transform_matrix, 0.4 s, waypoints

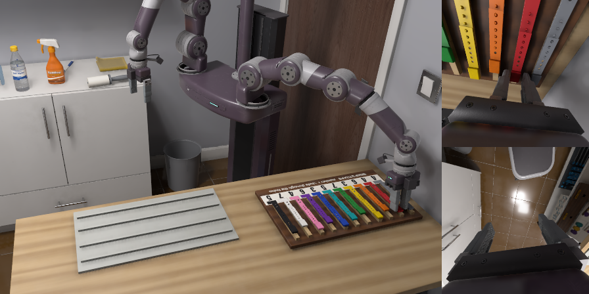R 307 -202 179, 1 0 -100, 0 100 0, 94. L -61 767 44, 7 17 -98, -93 38 0, 28. Base. Camera 1137 1221 950, -57 -63 -53, -76 65 3
right matrix: -1.000 0.001 0.006 0.307 0.001 1.000 -0.005 -0.202 -0.006 -0.005 -1.000 0.179; gripper: 0.094
left matrix: -0.374 -0.925 0.068 -0.061 -0.909 0.380 0.171 0.767 -0.184 0.002 -0.983 0.044; gripper: 0.028
base: 0.000 0.000 0.000

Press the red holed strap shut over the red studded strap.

right matrix: -1.000 0.001 0.006 0.307 0.001 1.000 -0.004 -0.202 -0.006 -0.004 -1.000 0.179
left matrix: -0.374 -0.925 0.069 -0.061 -0.909 0.380 0.170 0.767 -0.184 0.001 -0.983 0.049
